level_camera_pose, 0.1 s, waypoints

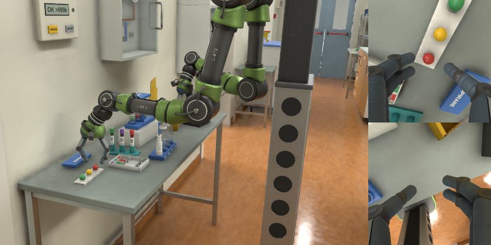R 12 452 1752, 1 99 13, 60 -11 79, 39, tips 0 -28 145, 12 27 146, -12 27 146. L -323 539 1302, 0 100 0, -100 0 -5, 43, tips 0 30 145, 12 -30 147, -12 -29 147. Base. Camera 593, 1 28 96, 100 -3 0
R503613688501599513560489579039t500500500i500500500m500500500 L419635576500600500400500495043t500500500i500500500m500500500 B500500500

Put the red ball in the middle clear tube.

Rt500501500m500501500 L419638576500600500400500495033t500496500i500505500m500504500
